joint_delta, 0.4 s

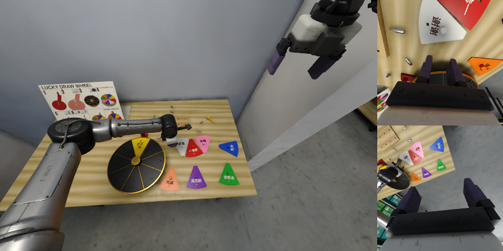R joints 127 29 -111 72 -59 98 -140, 582 -202 547, 0 0 -100, 0 -100 0, 94. L joints 76 34 -101 93 77 -72 -4, 526 160 95, 0 0 -100, -92 -40 0, 34. Torso joints 421. Base. Head 11 56. Camera 230 13 738, 55 10 -83, 18 -98 0

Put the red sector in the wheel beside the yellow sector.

R500500500501500500500500 L450357537368470485864500 B500500500
